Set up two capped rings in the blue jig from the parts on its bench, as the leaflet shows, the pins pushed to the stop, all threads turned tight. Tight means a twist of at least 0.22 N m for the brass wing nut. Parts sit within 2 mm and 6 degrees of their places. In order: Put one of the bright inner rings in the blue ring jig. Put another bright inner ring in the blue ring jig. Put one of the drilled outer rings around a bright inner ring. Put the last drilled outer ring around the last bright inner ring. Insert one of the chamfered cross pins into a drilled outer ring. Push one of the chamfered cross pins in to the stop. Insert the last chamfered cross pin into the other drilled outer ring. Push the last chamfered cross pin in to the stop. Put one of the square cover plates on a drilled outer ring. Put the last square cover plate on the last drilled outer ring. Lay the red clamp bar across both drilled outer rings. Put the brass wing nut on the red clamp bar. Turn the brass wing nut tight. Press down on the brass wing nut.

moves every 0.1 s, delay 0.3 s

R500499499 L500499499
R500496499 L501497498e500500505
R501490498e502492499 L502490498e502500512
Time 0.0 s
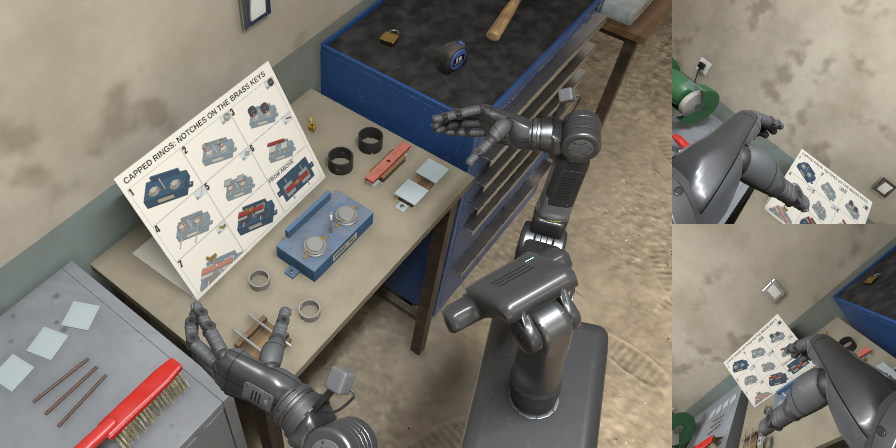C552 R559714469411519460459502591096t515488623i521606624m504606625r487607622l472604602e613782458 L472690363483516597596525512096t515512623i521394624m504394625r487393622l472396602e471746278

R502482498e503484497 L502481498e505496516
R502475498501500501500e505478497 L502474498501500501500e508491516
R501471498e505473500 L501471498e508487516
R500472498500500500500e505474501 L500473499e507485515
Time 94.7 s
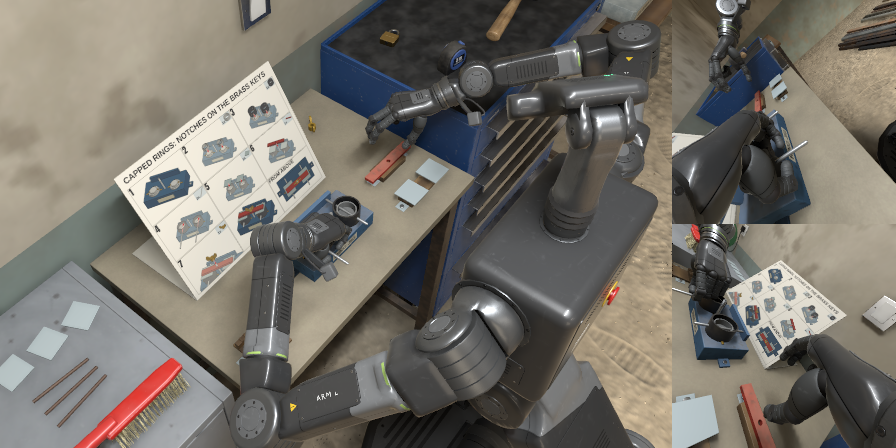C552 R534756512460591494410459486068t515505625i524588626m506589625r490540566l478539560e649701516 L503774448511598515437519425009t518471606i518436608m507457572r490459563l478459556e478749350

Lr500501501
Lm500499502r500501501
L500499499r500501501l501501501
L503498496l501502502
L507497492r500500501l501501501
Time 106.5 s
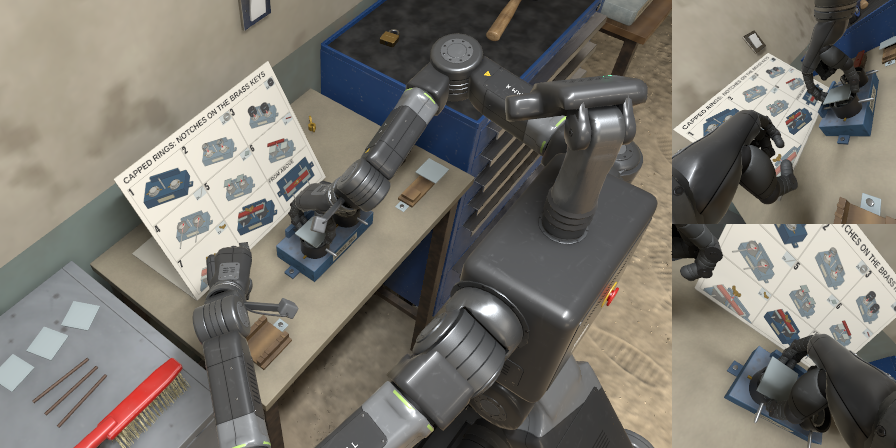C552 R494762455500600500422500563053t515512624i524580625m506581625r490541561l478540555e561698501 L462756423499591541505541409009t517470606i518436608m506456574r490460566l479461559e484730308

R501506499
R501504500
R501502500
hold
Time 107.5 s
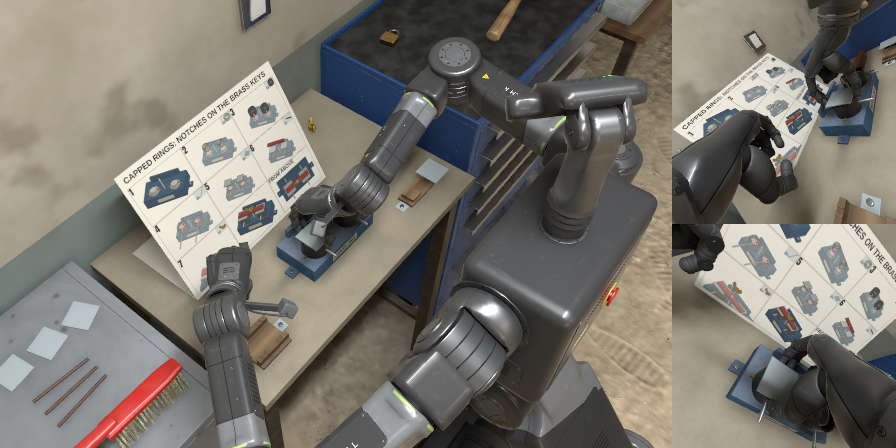C552 R494765455500600500423500563053t515512624i524580625m506581625r490541561l478541555e561700501 L462756423499591541505541409009t517470606i518436608m506456574r490460566l479461559e484729308

Rt500497500i500503500m500503500
Rt500496500i500505500m500504500r500500502l500500501
Rr500499503l501499503
Ri500503500l501498503
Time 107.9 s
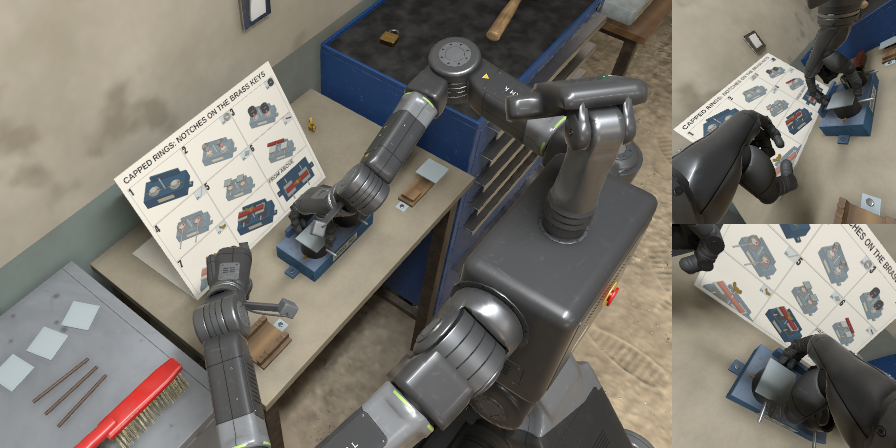C552 R494765455500600500423500563058t515510624i524582625m506583625r490541561l478541555e561700501 L462756423499591541505541409009t517470606i518436608m506456574r490460566l479461559e484729308

Rr500499503l501499503
Rr500500502l500500502
Rr500500502
Rl500500501
hold
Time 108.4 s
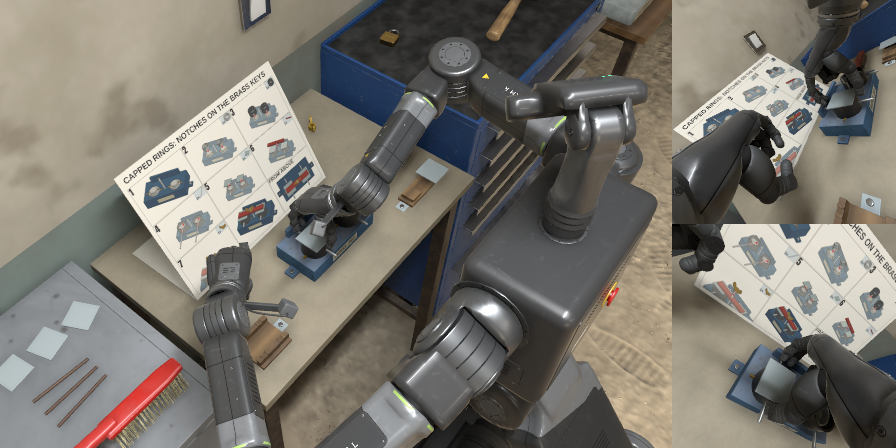C552 R494765455500600500423500563064t515507624i524587625m506586625r490540565l479539559e561700501 L462756423499591541505541409009t517470606i518436608m506456574r490460566l479461559e484730308

hold
R503491502t500498500i500502500m500502501
R506483505
R515483514
R526490524e527491522
R535495533e536493526
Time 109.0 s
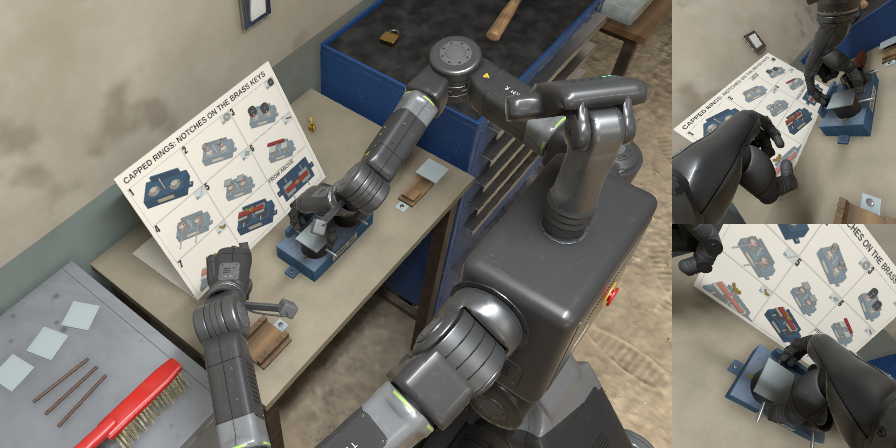C552 R494762455500600500423500563067t515506624i524588625m506588626r490540566l479539559e562698502 L462756423499591541505541409009t517470606i518436608m506456574r490460566l479461559e484730308

R539496537e543494527
R541497538
R541499536
R541501535
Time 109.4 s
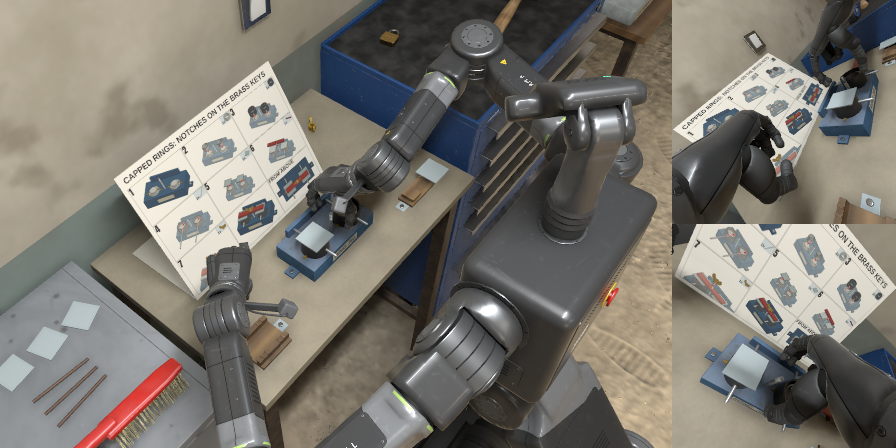C552 R507759467500600500423500564068t515505624i524588625m506588626r490540566l479539559e576695512 L462756423498591541504541409009t517470606i518436608m506456574r490460566l479461559e484729308

R541502535501500500500e556500517
R542504535502500501500e559501513
R543505535e562504508
R543507534502500501500e566507505
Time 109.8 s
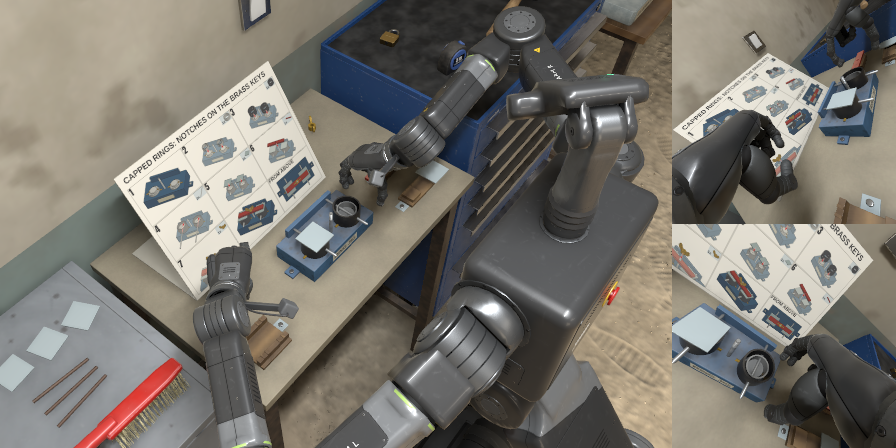C552 R523759481500600500423500563068t515505624i524588625m506588626r490540566l479539559e599696520 L462756423498591541505541409009t517470606i518436608m506456574r490460566l479461559e484729308

R543508534502500501500e568509499
R543508533502500501500e570511493
R542506533502500502500e570509486
R540508531e565507482
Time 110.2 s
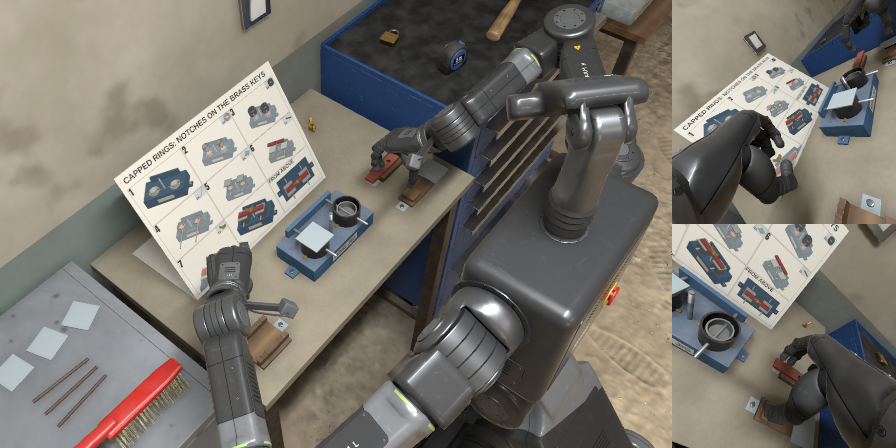C552 R540763495498600503423497563068t515505624i524588625m506588626r490540566l479539559e625698522 L462757423499591541505541409009t517470606i518436608m506456574r490460566l479461559e484730308

R535507528501500501500
R527505522501500501500
R518503515
R509501507
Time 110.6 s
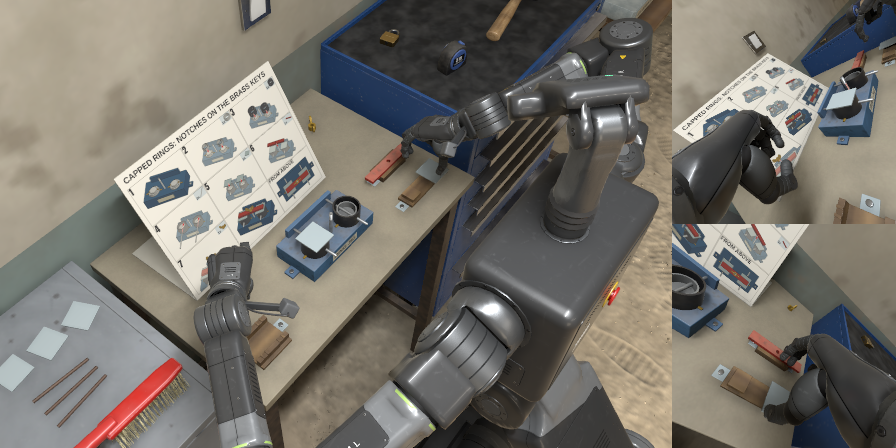C552 R557765508496600505423494563068t515505624i524588625m506588626r490540566l479539559e651702515 L462756423498591541504541409009t517470606i518436608m506456574r490460566l479461559e484730308

R502500503
R499500500
hold
hold
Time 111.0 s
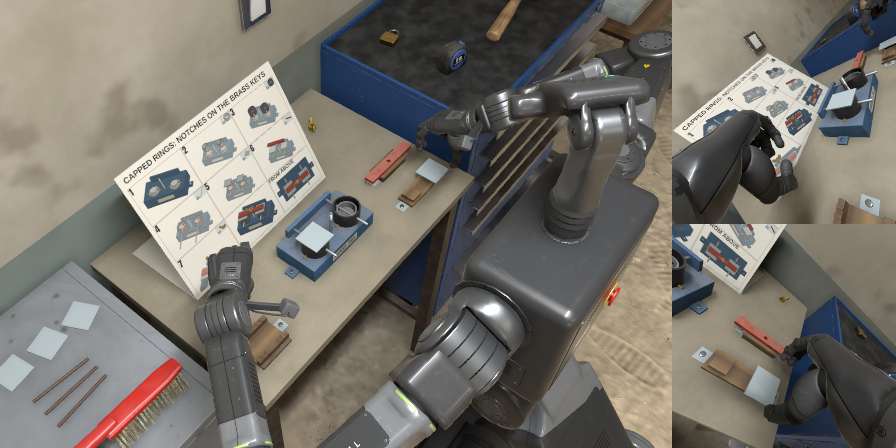C552 R562766512495600506423493563068t515505624i524588625m506588626r490540566l479539559e659703511 L462756423498591541504541409009t517470606i518436608m506456574r490460566l479461559e484730308

hold
hold
R499500500
R498500500
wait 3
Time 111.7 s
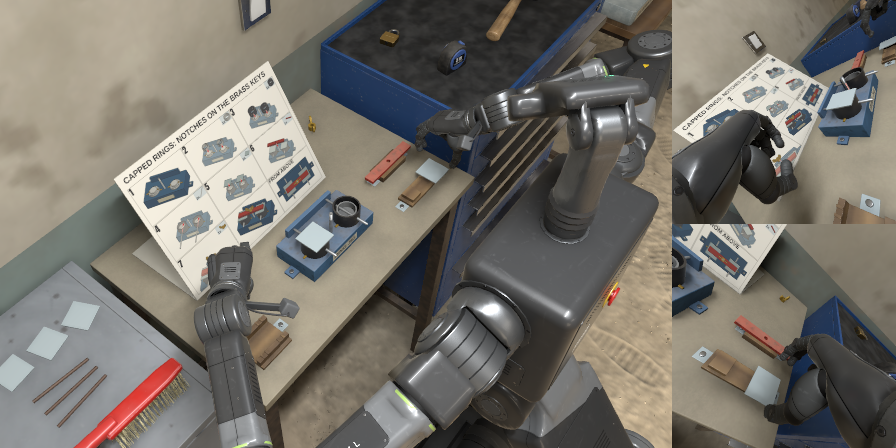C552 R561767512495600506423493563068t515505624i524588625m506588626r490540566l479539559e658703512 L462756423498591541504541409009t517470606i518436608m506456574r490460566l479461559e484730308

R499507501499500499500
R498516503497500497500
R498521503496500497500
R497520503496500497500
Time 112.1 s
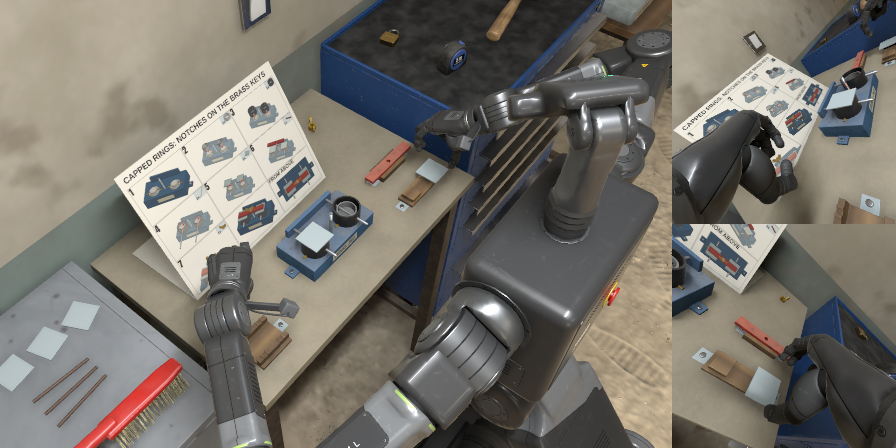C552 R561767512495600506423493563068t515505624i524588625m506588626r490540566l479539559e658703512 L462756423498591541504541409009t517470606i518436608m506456574r490460566l479461559e484730308

R498517502
R499514501
R500512500
R500511500
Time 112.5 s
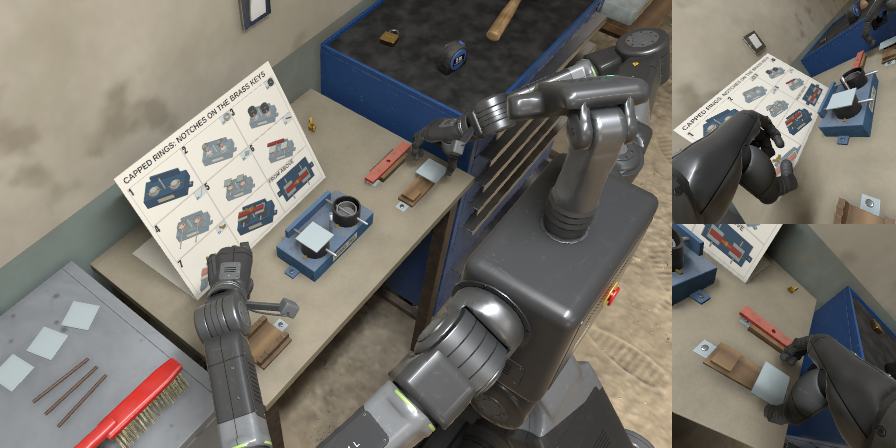C552 R560776513500600500422500563068t515505624i524588625m506588626r490540566l479539559e653704514 L462756423498591541504541409009t517470606i518436608m506456574r490460566l479461559e484730308

R500507500
hold
hold
Rt500503500i500497500m500497500
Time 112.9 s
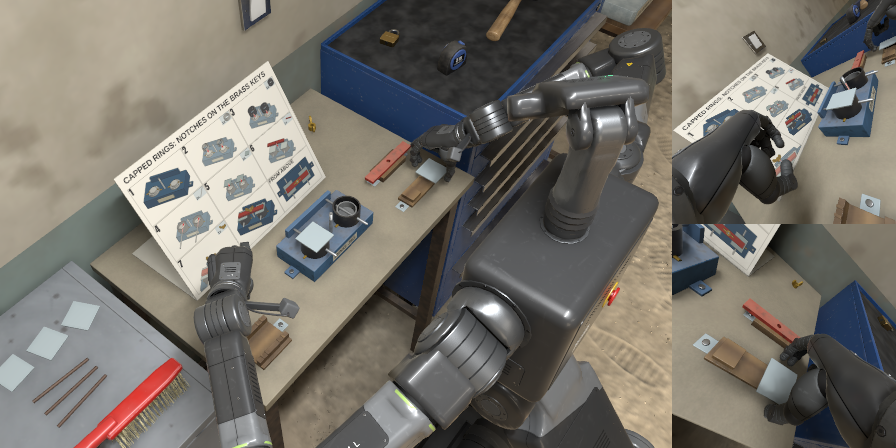C552 R560780513500600500423500563068t515505624i524588625m506588626r490540566l479539559e652705515 L462756423498591541504541409009t517470606i518436608m506456574r490460566l479461559e484730308

Rt500505500i500495500m500495500
Rt500505500i500495500
Rt500505500i500495500m500495500
Rt500505500i500495500m500495500
Ri500496500
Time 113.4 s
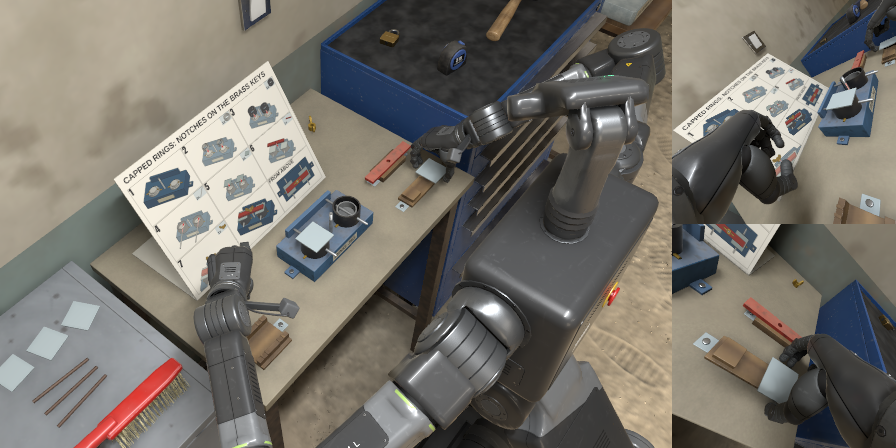C552 R560780513500600500422500563060t515509624i524584625m506584626r490540566l479539559e652705515 L462756423498591541504541409009t517470606i518436608m506456574r490460566l479461559e484730308

Rt500502500i500499500m500498499
Rt500504500i500499500r500501498l500500498
Rt500505500i500498500m500498499r500500497
Rl501500497
Rm500497500r500500497l501501498
hold
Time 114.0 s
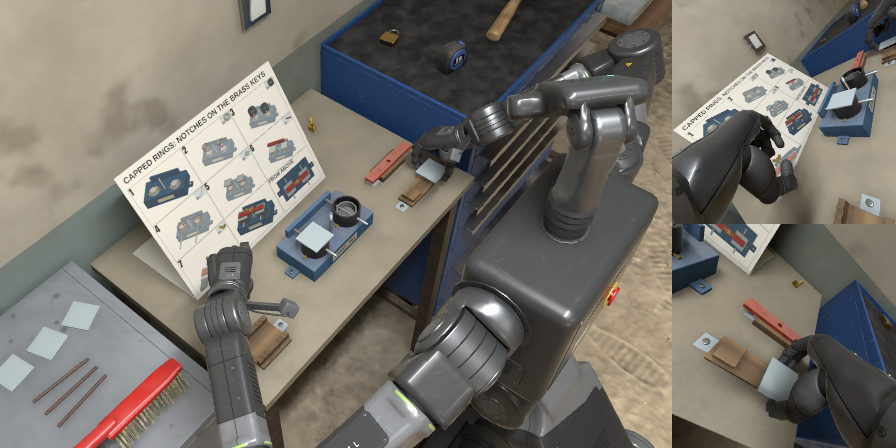C552 R560780513500600500422500563054t515512624i524581625m506580625r490540565l478539558e652705515 L462756423498591541504541409009t517470606i518436608m506456574r490460566l479461559e484730308

Rr500501498l500501499
hold
R500495500
R500488500
R497483497
R491482493
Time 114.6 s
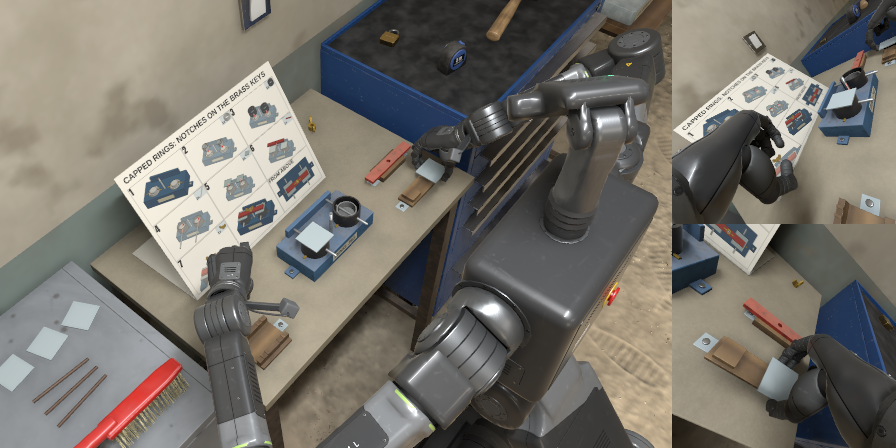C552 R560780513500600500422500563053t515512625i524580625m506580625r490541561l479540556e652705515 L462756423498591541504541409009t517470606i518436608m506456574r490460566l479461559e484730308

R482484486
R472486479e463491515
R464487473e449490517
R459486470
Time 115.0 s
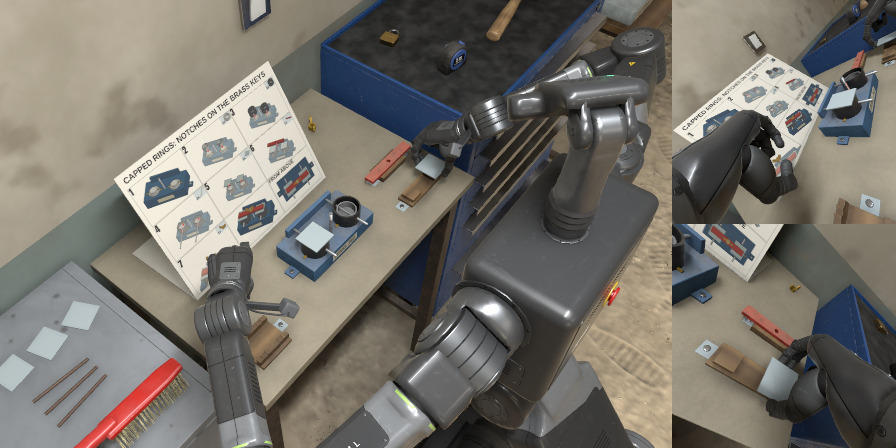C552 R558774511500600500422499563053t515512625i524580625m506580626r490541561l479540555e649703516 L462756423498591541504541409009t517470606i518436608m506456574r490460566l479461559e484730308

R458485468
R459485468
R459485467e437492501
R459486468e438489496
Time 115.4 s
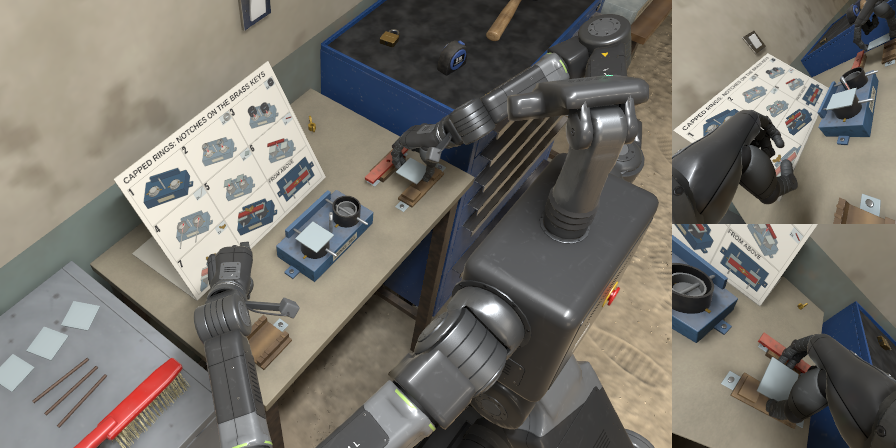C552 R543769500500600500422500563053t515512625i524580625m506580626r490541561l479540555e627700522 L462756423498591541505541409009t517470606i518436608m506456574r490460566l479461559e484729308

R459485468
R459485469
R462487470
R468492475e458495485
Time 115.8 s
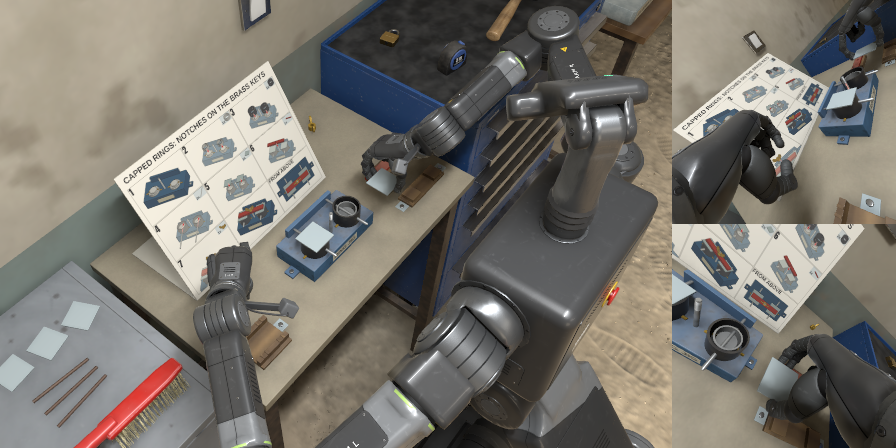C552 R526763487500600500422500563053t515512625i524580625m506580626r490541561l479540555e602696521 L462756423498591541505541409009t517470606i518436608m506456574r490460566l479461559e484729308

R479500483
R490508492
R499511498
R502506501
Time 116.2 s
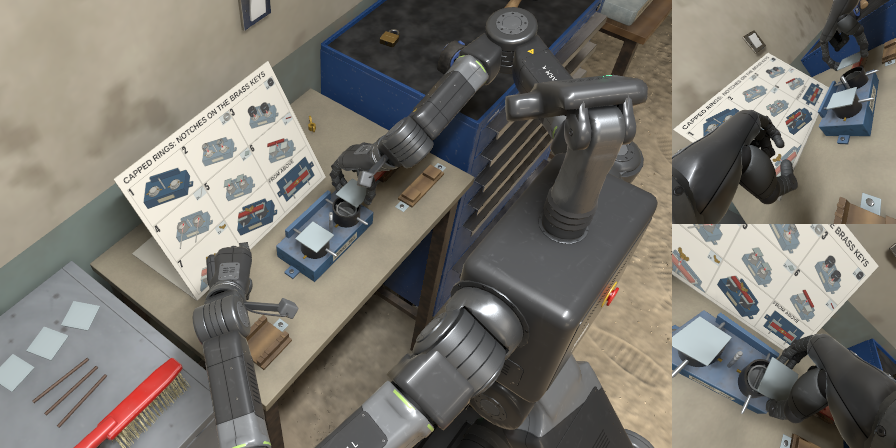C552 R511759476500600500422500563053t515512625i524580625m506580626r490541561l479540555e584695516 L462756423498591541505541409009t517470606i518436608m506456574r490460566l479461559e484729308

hold
R501499500
hold
hold
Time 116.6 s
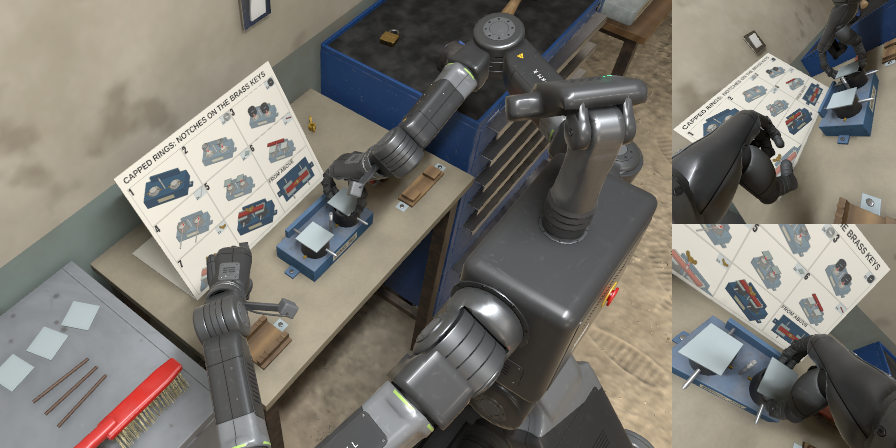C552 R510763475500600500423500563053t515512625i524580625m506580626r490541561l479540555e583697515 L462756423498591541504541409009t517470606i518436608m506456574r490460566l479461559e484730308

hold
R502499501
R503499501
hold
hold
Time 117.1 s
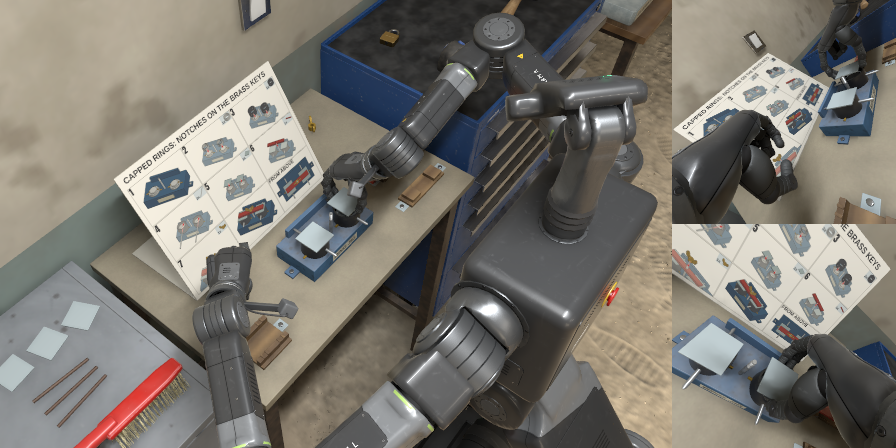C552 R510763475500600500422500563053t515512625i524580625m506580626r490541561l479540555e583697515 L462756423499591541505541409009t517470606i518436608m506456574r490460566l479461559e484729308

hold
R501501500499500500500
R501504499499500499500
R501505500
R501505500
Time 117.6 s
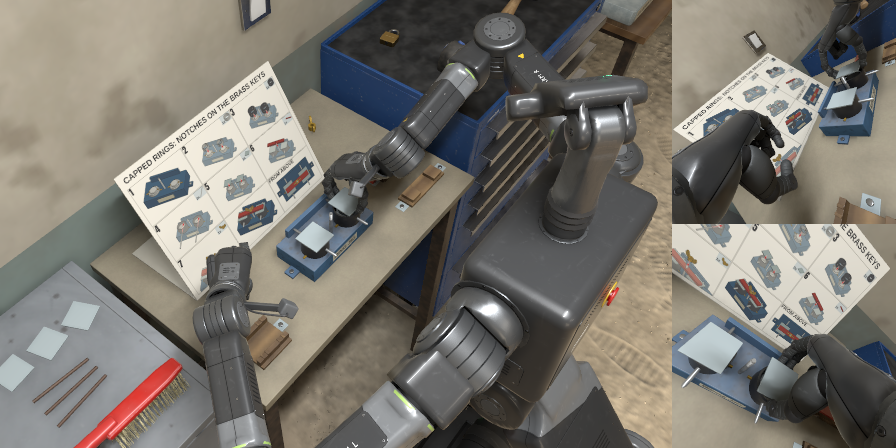C552 R510763475500600500422500563053t515512625i524580625m506580626r490541561l479540555e583697515 L462756423499591541505541409009t517470606i518436608m506456574r490460566l479461559e484729308

hold
hold
hold
Rt500502500i500499500m500499500
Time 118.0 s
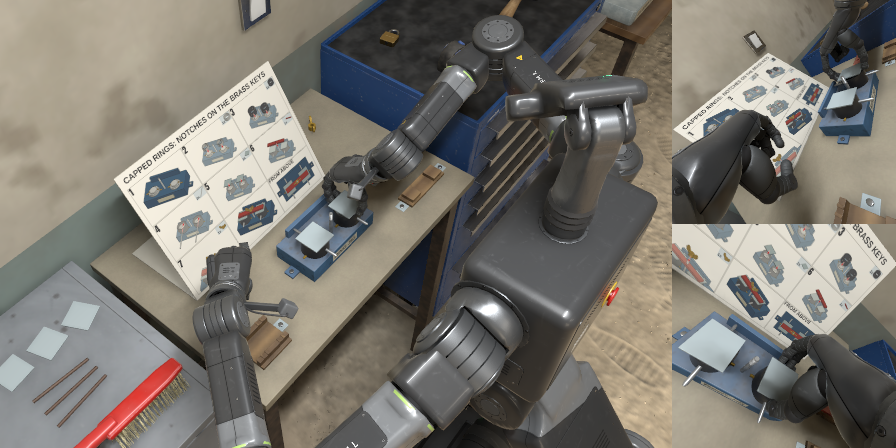C552 R510765475501600500422501563053t515512625i524580625m506580625r490541561l479540555e583698515 L462756423499591541505541409009t517470606i518436608m506456574r490460566l479461559e484729308

Rt500499500i500500501m500499500
Ri500501500m500501500
Rt500498500i500502500m500502500
Rt500498500i500503499m500503500
Rt500497500i500503500m500503500
Rt500497500i500504500m500505500r500500502l500500502
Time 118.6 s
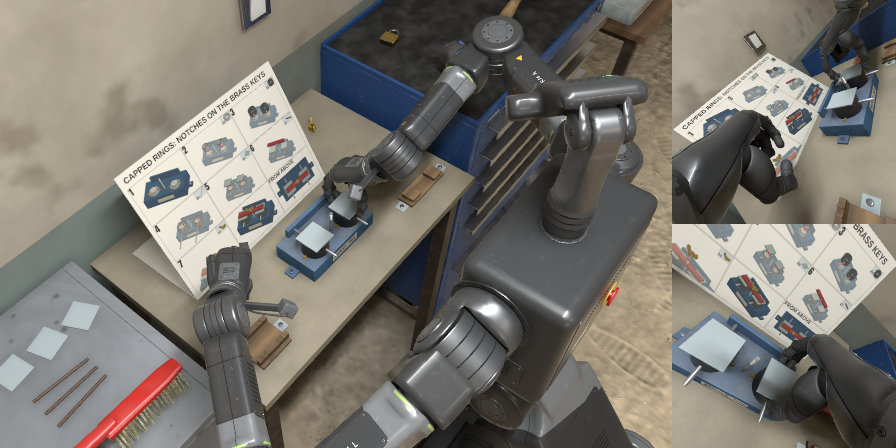C552 R510765475501600500422501563055t515511625i524581626m506581626r490541561l479540555e583698515 L462756423499591541505541409009t517470606i518436608m506456574r490460566l479461559e484729308

Rl500499503
hold
Rr500500502l500499502
hold
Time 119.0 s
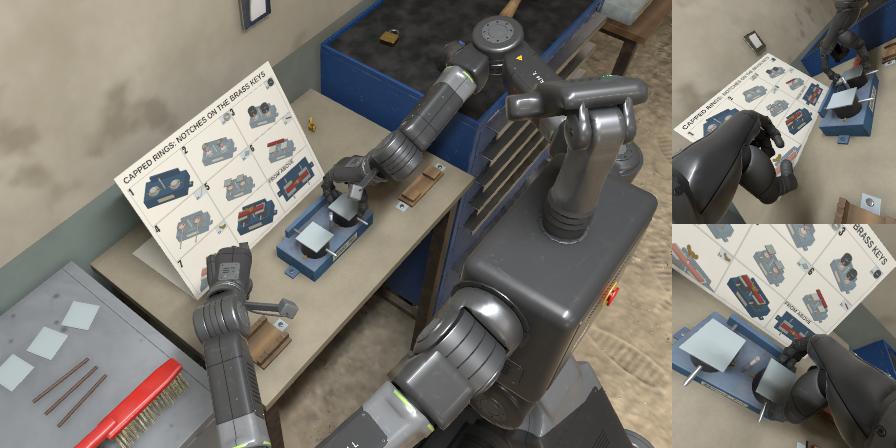C552 R510765475501600500422501563062t515508625i524585626m506585626r490541562l479540556e583698515 L462756423499591541505541409009t517470606i518436608m506456574r490460566l479461559e484729308

Rr500500502
hold
Rr500499502
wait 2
R501493500
R501485500
R501478501
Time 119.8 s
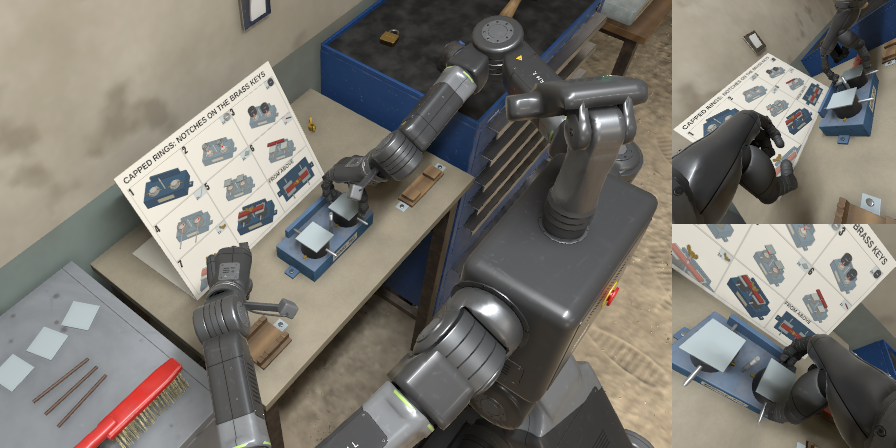C552 R510765475501600500422501563064t515507625i524586626m506587626r490540566l478539559e583698515 L462756423499591541505541409009t517470606i518436608m506456574r490460566l479461559e484729308

R501477501e503484500
R501479500
R501484500
R502491500
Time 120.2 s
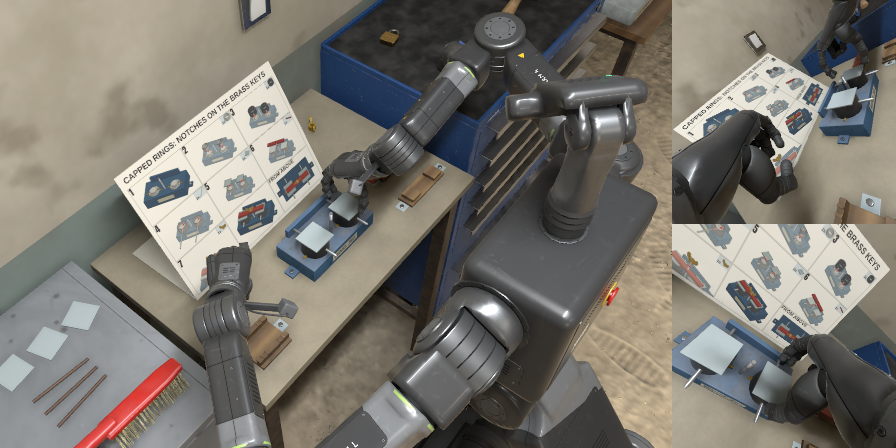C552 R510759475501600500422501563064t515507625i524586626m506587626r490540566l478539559e584694515 L462756423499591541505541409009t517470606i518436608m506456574r490460566l479461559e484729308

hold
hold
hold
Rt500499500i499502500m500499499
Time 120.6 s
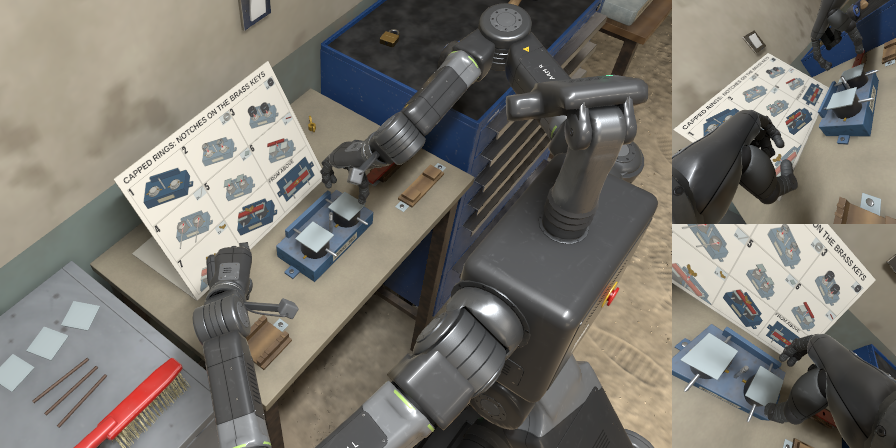C552 R510754475501600500423501563064t515507625i524586626m506587626r490540566l478539559e584692515 L462756423499591541505541409009t517470606i518436608m506456574r490460566l479461559e484729308

Rt500495500i498506500m499488496
Rt500488500i495513500m498466479
Rt500484499i494516499m499461462
Rt500486498i493511498m501472459
Ri496506498
hold
